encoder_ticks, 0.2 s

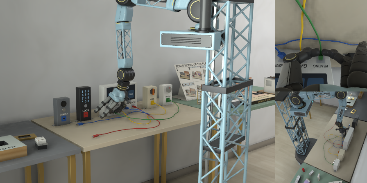R joints -2 76 4 111 12 -29 -90, 644 49 34, 37 -2 -93, 15 99 4, 4, tips 0 -16 158, 30 120 161, 0 11 160, -30 124 157. Torso joints 783. Base. Camera -912 1798 638, 60 -77 -20, -79 -62 1
2022,2911,2094,3311,2187,1715,1023,4,0,-16,158,30,120,161,0,11,160,-30,124,157,783,0,0,2048

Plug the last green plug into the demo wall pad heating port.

2020,2912,2094,3310,2189,1715,1023,0,0,-11,158,30,125,156,0,6,160,-30,125,157,783,0,0,2048
